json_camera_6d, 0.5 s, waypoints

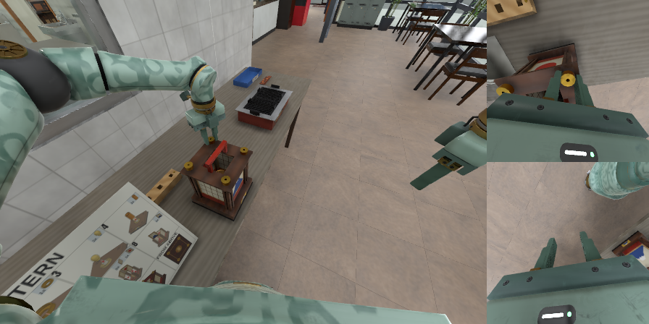R 390 35 343, 1 64 77, -90 34 -27, 46. L -115 -82 574, -1 65 76, 77 -48 42, 26. Base. Camera 1416, 0 -64 -77
{"right": {"position": [0.390, 0.035, 0.343], "rotation": [0.428, 0.694, -0.579, -0.904, 0.335, -0.267], "gripper": 0.046}, "left": {"position": [-0.115, -0.082, 0.574], "rotation": [-0.637, -0.592, 0.495, 0.771, -0.481, 0.417], "gripper": 0.026}, "base": [0.000, 0.000, 0.000]}

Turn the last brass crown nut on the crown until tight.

{"right": {"position": [0.390, 0.034, 0.343], "rotation": [0.428, 0.694, -0.579, -0.904, 0.335, -0.267], "gripper": 0.046}, "left": {"position": [-0.115, -0.082, 0.575], "rotation": [-0.631, -0.595, 0.498, 0.776, -0.477, 0.413], "gripper": 0.046}, "base": [0.000, 0.000, 0.000]}
